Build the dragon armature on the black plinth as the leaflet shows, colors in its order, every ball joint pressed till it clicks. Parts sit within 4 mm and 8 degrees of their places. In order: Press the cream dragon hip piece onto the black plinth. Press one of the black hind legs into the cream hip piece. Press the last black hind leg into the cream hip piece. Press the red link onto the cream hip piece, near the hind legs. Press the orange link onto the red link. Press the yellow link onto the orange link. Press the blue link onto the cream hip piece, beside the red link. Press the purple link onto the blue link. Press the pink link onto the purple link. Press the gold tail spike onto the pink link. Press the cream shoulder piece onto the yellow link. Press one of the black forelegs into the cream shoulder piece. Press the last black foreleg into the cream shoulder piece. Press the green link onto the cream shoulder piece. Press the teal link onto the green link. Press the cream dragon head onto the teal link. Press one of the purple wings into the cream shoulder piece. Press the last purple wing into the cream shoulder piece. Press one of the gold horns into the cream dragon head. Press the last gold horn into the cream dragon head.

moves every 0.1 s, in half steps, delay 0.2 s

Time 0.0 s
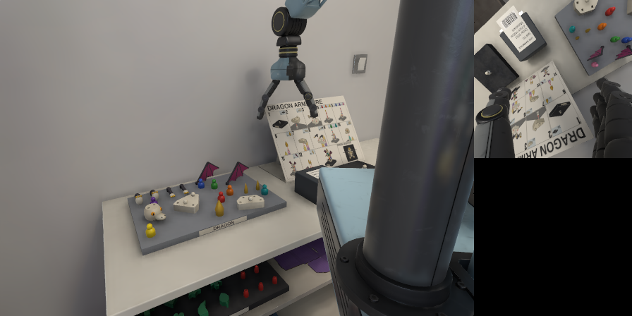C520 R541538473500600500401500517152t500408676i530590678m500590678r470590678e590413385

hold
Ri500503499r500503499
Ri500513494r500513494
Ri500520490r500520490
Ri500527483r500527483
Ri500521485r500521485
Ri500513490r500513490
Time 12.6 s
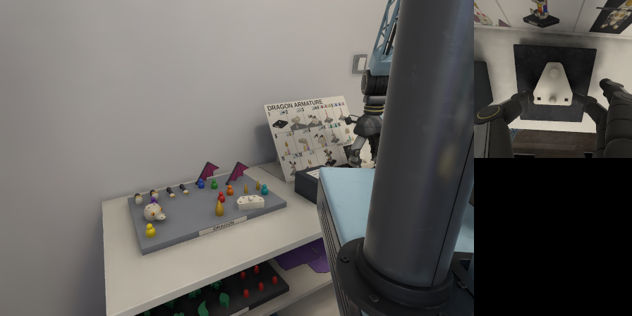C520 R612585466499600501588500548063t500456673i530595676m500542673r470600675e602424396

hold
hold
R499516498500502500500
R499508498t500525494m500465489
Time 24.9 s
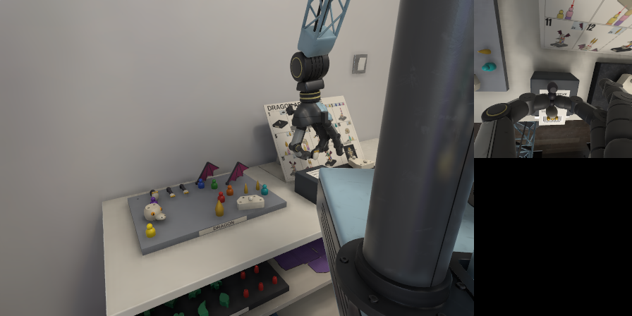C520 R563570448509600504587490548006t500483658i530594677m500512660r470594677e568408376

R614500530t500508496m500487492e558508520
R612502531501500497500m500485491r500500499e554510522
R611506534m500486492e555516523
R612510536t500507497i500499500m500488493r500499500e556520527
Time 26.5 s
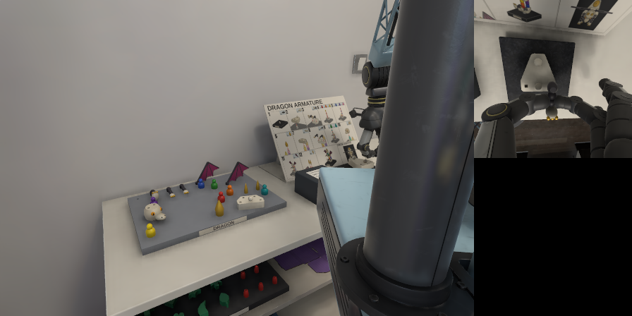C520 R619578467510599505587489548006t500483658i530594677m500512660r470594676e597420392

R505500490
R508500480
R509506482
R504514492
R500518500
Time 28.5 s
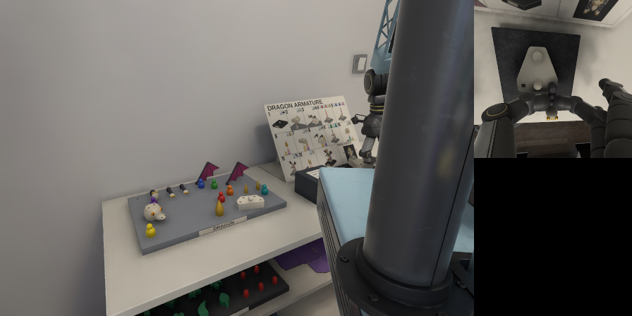C520 R620583464510599505587489548006t500483658i530594677m500512660r470594676e598422394

Ri500499500
Rt500499500m500501500
Rt500498500m500501500
Rt500496500m500504500
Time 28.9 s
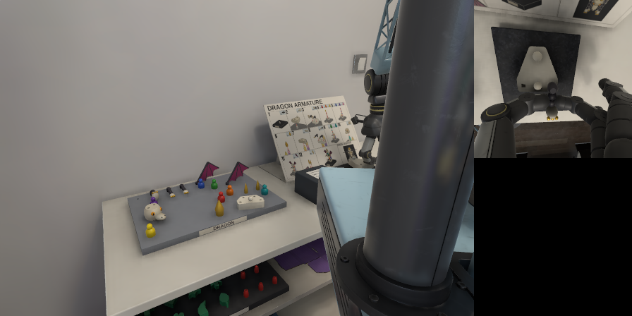C520 R620583464510599505587489548008t500482658i530593677m500513660r470594676e598422394

Rt500493500i500510495m500509500r500510495
Rt500496500i500517491m500507500r500517491
Rt500499500i500517491m500504500r500517491
R499498498i500516489r500516489
R495484498i500514490r500514489
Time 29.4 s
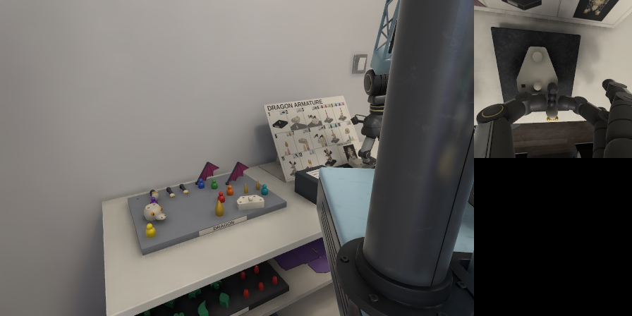C520 R620584464510599505587489548021t500476658i530606671m500521660r470606670e598422394

R487472498t500499500i500511491m500501500r500511491
R456466494t500498500i500507494m500502500
R422470489
R394476486t500499500r500502499
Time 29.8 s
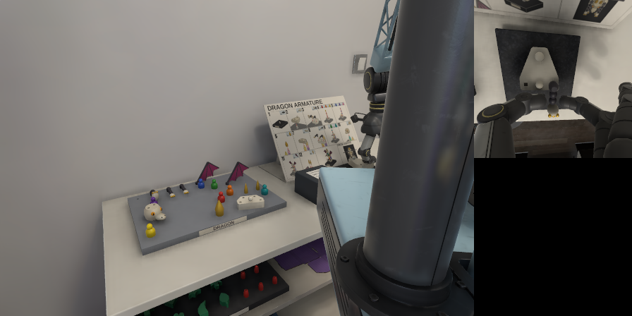C520 R618580464510599505587489548021t500477658i530622659m500521660r470622659e595419391

R385480485
R382486483
R380488484499500503500
R380490484
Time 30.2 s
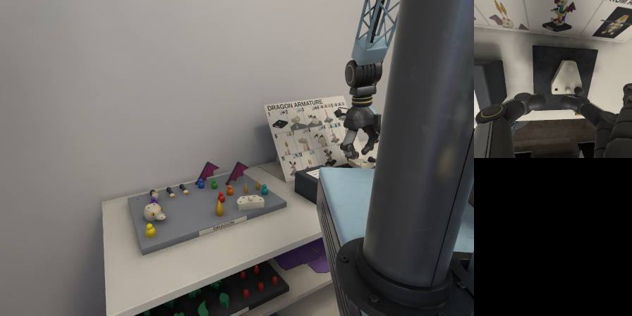C520 R598575461511599505587488548024t500475658i530624657m500523660r470625656e582414387

R382492483e448492484
R382492483
R382492483
R380494484
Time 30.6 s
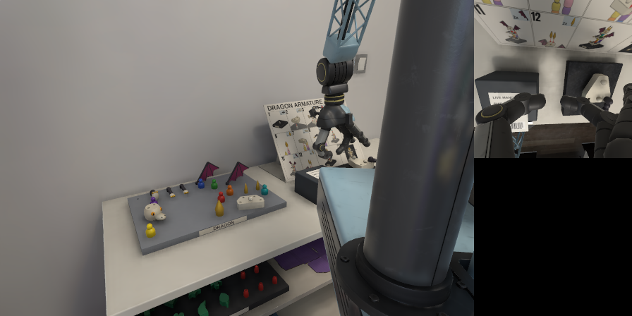C520 R574574457510599505587489547024t500475658i530624657m500523660r470625657e570413383

R380496484
R380496484
R382496483501500502500
R380498484
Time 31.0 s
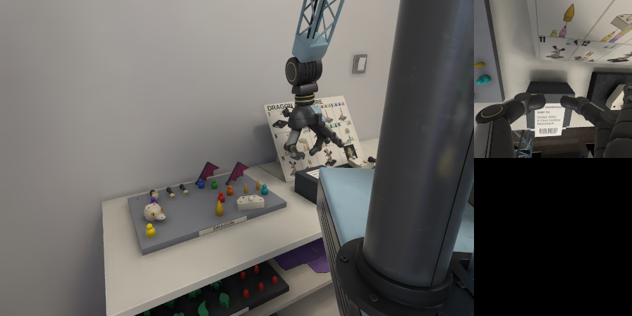C520 R550572453510599504587489547024t500475658i530624657m500523660r470625657e558413380

R382500483
R380500482499500503500
R380500484e454514495
R382500483
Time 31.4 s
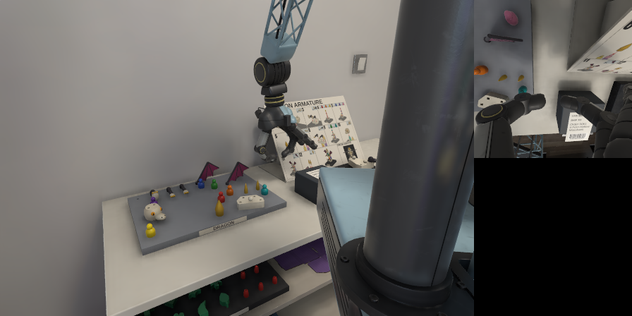C520 R526572449509599505587490547024t500475658i530624657m500523660r470625657e546415377

R382502483
R380504482
R380504484
R382504483
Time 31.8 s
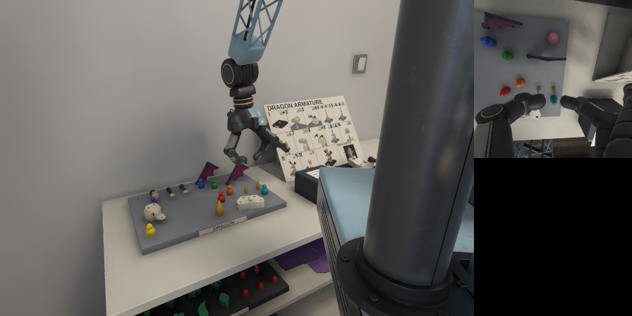C520 R502572445509600504588490547024t500475658i530624657m500523660r470625657e535419375

R382506483
R382508483501498502500
R382510483
R382510483
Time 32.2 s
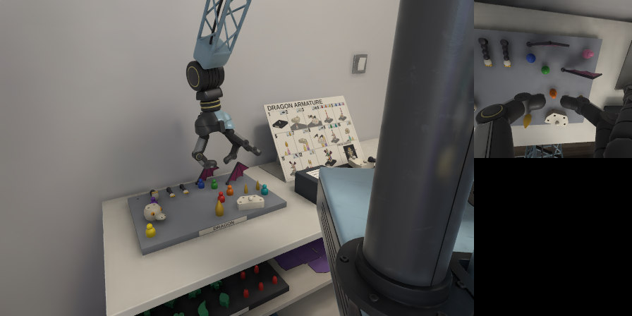C520 R478573442509600504588490547024t500475658i530624657m500523660r470625657e522425374

R382512483
R382518483499500503500
R386522482e448554503
R393530484
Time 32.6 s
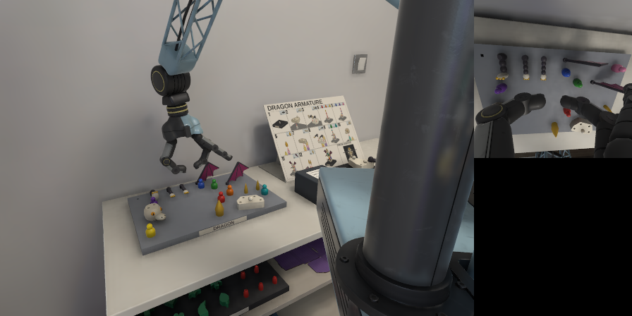C520 R454576438509600504587491548024t500475658i530624657m500523660r470625657e510435372

R404534486
R433538489
R463534496501500504500
R489520498
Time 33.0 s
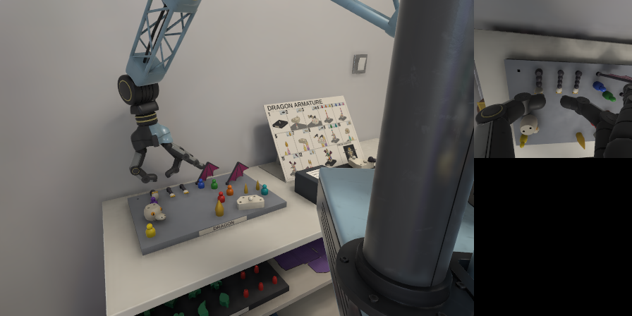C520 R433582435508600503587491548024t500475658i530624657m500523660r470625657e500447373

hold
R500498500
hold
hold
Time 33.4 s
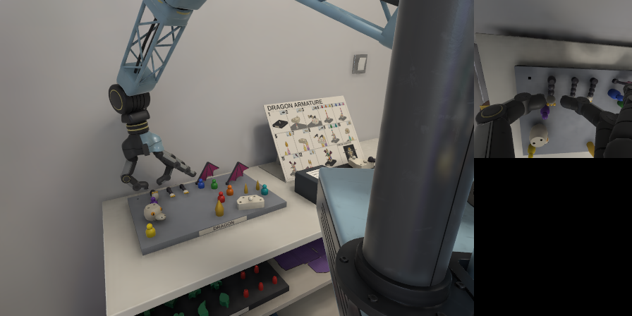C520 R430585434507600504587492548024t500475658i530624657m500523660r470625657e499448373

hold
hold
hold
R502498499
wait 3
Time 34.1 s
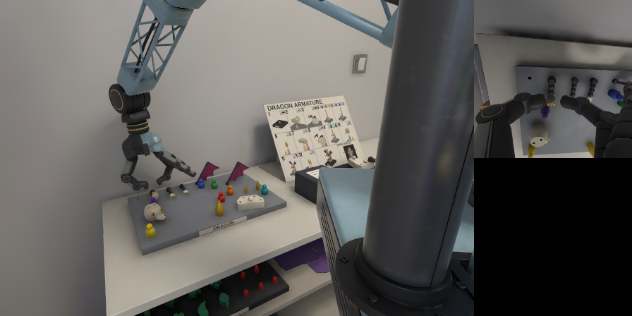C520 R430585434507600504587493548024t500475658i530624657m500523660r470625657e499448373

R503512501
R503526501
R503534501
R502532499t500502500m500498500
R502524499t500505500m500495500
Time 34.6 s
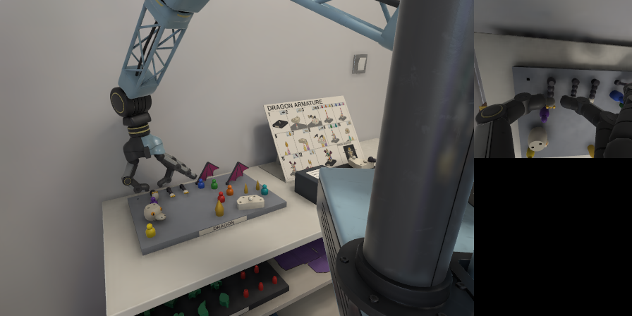C520 R431589434507600503587492548024t500475658i530624657m500523660r470625657e498451374

R500518500t500505500m500495500
R500512500t500504500m500495500
Rt500503500m500495500
R502502499t500503500m500495500
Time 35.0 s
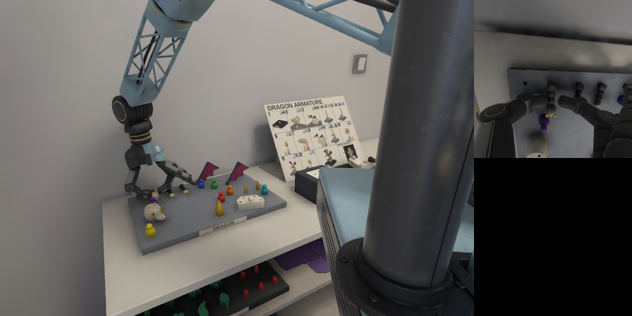C520 R431594434507600504587492548014t500480658i530624657m500518660r470625657e497453375

Rt500503500m500495500
Rt500504500m500494500
Rt500499500m500494500
Rt500502498i500500501m500496497
